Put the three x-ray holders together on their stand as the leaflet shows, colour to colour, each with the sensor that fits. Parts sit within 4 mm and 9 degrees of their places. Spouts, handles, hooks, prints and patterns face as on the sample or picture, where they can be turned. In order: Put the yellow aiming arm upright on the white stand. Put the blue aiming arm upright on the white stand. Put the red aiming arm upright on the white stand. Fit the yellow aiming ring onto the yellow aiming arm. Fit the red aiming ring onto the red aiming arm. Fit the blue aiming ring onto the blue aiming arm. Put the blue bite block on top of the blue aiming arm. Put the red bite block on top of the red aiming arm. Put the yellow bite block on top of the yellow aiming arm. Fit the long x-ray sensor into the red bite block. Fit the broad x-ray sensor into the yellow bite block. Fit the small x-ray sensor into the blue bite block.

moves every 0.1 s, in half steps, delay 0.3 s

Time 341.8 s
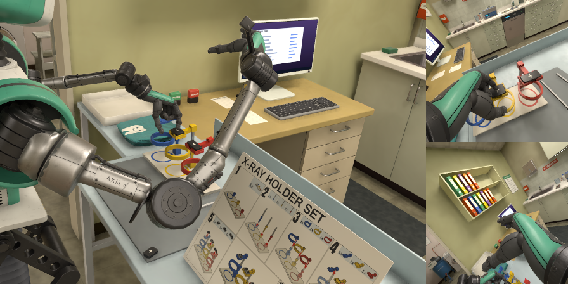C527 R514569521435517574569472567096t515488623i521606624m504606625r487607622l472604602e489621415 L474652567524594475417507445028t515483625i515423626m506457574r490460566l479461559e358629574

hold
L500496500
L499482498502502499500
L499466490504506501500
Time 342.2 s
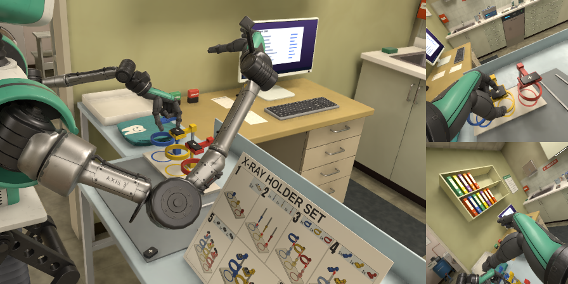C527 R513569521435517574569472567096t515488623i521606624m504606625r487607622l472604602e489621415 L473651567524594475417506445027t515483625i515424626m506457574r490460566l479461559e359628574

L500466463508512500500
L500476432511518501500
L498490411515522500500
L500500402517526502500
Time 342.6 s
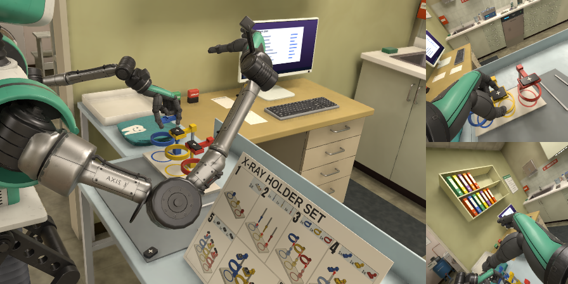C527 R513569521435517574569472567096t515488623i521606624m504606625r487607622l472604602e489621415 L473647566523594476416507446027t515483625i515424626m506457574r490460566l479461559e360627575

L499510399519528501500
L500514401519528501500
L498518403519528501500e534512489
L499518405519530501500
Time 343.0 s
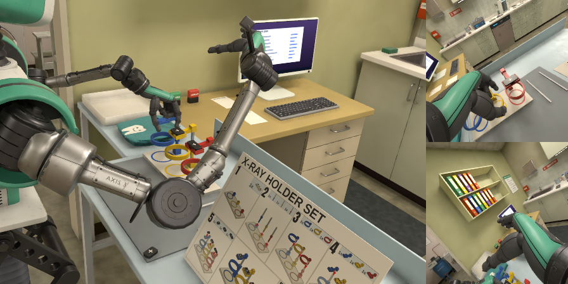C527 R513569521435517574569472567096t515488623i521606624m504606625r487607622l472604602e489621415 L473645550520596482409511461027t515483625i515424626m506457574r490460566l479461559e364628574

L499520405519530501500
L499524405519530501500
L498526409519530501500
L498528409518530499500
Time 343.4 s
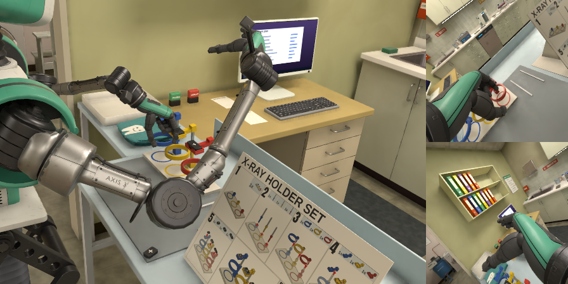C527 R513569521435517574569472567096t515488623i521606624m504606625r487607622l472604602e489621415 L473648530516598492403515482027t515483625i515424626m506457574r490460566l479461559e372631571

L498528409518528499500
L496532412519528501500
L496534412519530501500
L498538411519530501500e549508466
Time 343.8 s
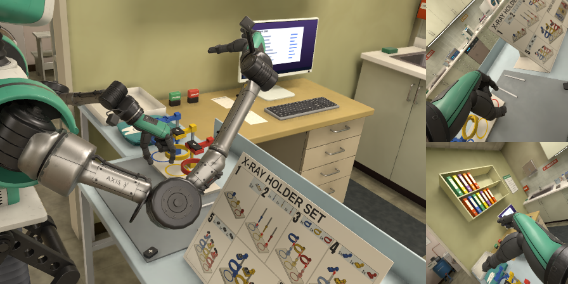C527 R513569521435517574569472567096t515488623i521606624m504606625r487607622l472604602e489621415 L473654511515599503401515506027t515483625i515424626m506457574r490460566l479461559e381635566

L498542411519528501500
L497546414516528500500
L496554416516528500500
L497560420516526500500
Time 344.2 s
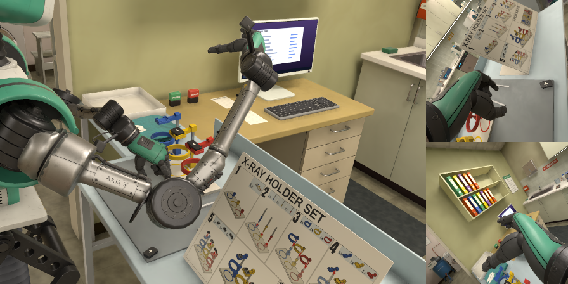C527 R513569521435517574569472567096t515488623i521606624m504606625r487607622l472604602e489621415 L472661492517598514405512529027t515483625i515424626m506457574r490460566l479461559e391638558

L498562432515524500500
L496562449513520501500
L498554469508514500500
L498542486506510500500e504502493
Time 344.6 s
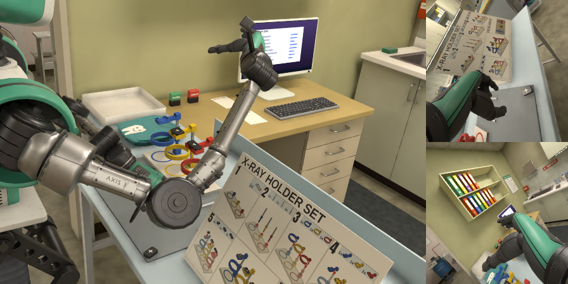C527 R513569521435517574569472567096t515488623i521606624m504606625r487607622l472604602e489621415 L472672475520595523412507548027t515483625i515424626m506457574r490460566l479461559e400641549

L498524494
L499508498500502500500
hold
hold
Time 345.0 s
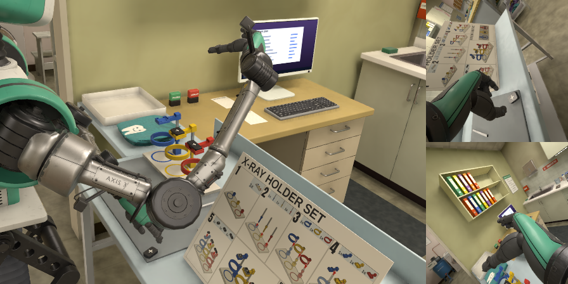C527 R513569521435517574569472567096t515488623i521606624m504606625r487607622l472604602e489621415 L472683467522594528419502558027t515483625i515424626m506457574r490460566l479461559e402643543

hold
hold
L501510502t500497499i500504499
L501520502t500494499i501507499m500500498r500499498l500500499
L501532502500502500500t500499500i500502500m500499500r500499500l500500501
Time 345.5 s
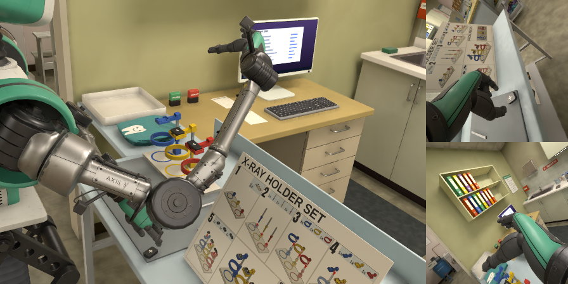C527 R513569521435517574569472567096t515488623i521606624m504606625r487607622l472604602e489621415 L472685467522594527419502559027t515483625i515424626m506457574r490460566l479461559e402643543

L501536502t500496500i500504500m500500499r500500499l500500499
L501536502t500501500i500498500m500500501r500500501l500500501
L500528500
L500518500t500501500
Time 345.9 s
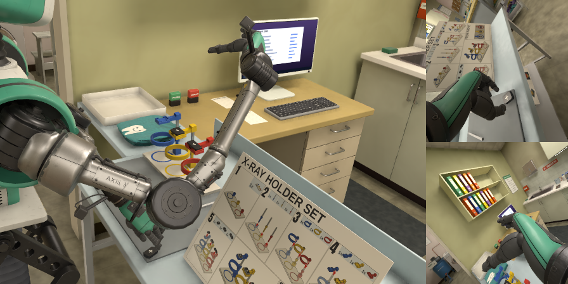C527 R513569521435517574569472567096t515488623i521606624m504606625r487607622l472604602e489621415 L472690467523594527419502559022t515479624i515428625m506456573r490460565l479461559e401644543

L500512500
L500506500
hold
hold
